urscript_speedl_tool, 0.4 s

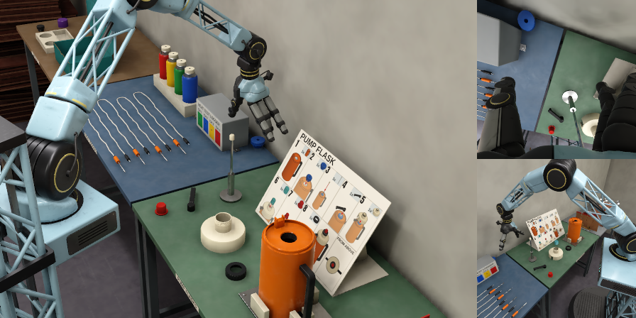R 65 1021 1834, 5 100 7, 67 2 -74, 152, tips 0 -93 176, 30 125 157, 0 90 178, -30 125 157. Camera 1957, 1 54 84, 100 -2 0

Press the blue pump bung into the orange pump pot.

speedl(in_tool([0.046, -0.045, 0.063, -0.13, 0.16, 1.09]), a=5)
rq_move(0)
set_thumb([0.000, 0.000, 0.000])
set_index([0.000, 0.000, 0.000])
set_middle([0.000, 0.000, 0.000])
set_ring([0.000, 0.000, 0.000])
